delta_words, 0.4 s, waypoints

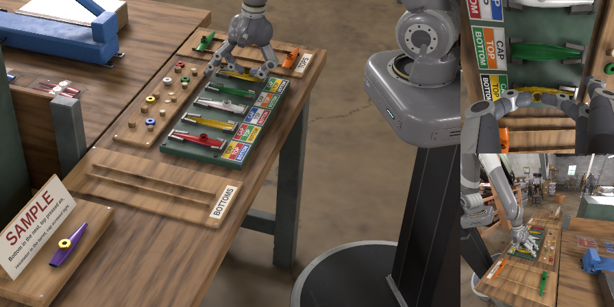R 51 956 1623, -7 100 0, -94 -7 35, 14, tips 0 -21 157, 30 98 176, 0 16 160, -30 97 176. Base. Camera 976, 0 60 80, 100 -1 0

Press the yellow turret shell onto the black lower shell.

R up 8 tipaway 0 close 14t500505498i500500500m500492497r500500500 B500500500
